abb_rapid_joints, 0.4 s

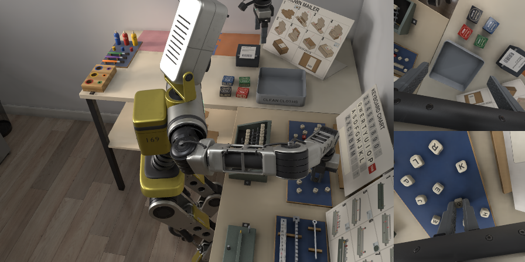R joints 107 27 -126 87 -71 64 -15, 495 -156 21, 0 0 -100, 91 -42 0, 14. L joints -13 129 26 88 128 -99 15, 388 392 316, 0 0 -100, 0 100 0, 110. Torso joints 377. Base. Camera 73 -932 1051, 1 73 -69, 99 -7 -7
T_ROB_R: MoveAbsJ [107.2,27.3,-126.4,87.0,-71.5,63.8,-15.0], vmax, fine, tool0;
T_ROB_R: g_MoveTo 13.9;
T_ROB_L: MoveAbsJ [-12.6,129.1,25.8,88.1,128.2,-98.9,14.6], vmax, fine, tool0;
T_ROB_L: g_MoveTo 110.0;
Set_torso [376.6];
Set_base [0.0,0.0,0.0];

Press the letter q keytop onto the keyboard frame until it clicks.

T_ROB_R: MoveAbsJ [110.8,25.8,-126.8,89.9,-69.4,64.2,-6.7], vmax, fine, tool0;
T_ROB_R: g_MoveTo 0.2;
T_ROB_L: MoveAbsJ [-12.6,128.9,25.7,88.2,128.1,-98.8,14.6], vmax, fine, tool0;
Set_torso [377.5];
Set_base [-0.1,0.0,0.0];
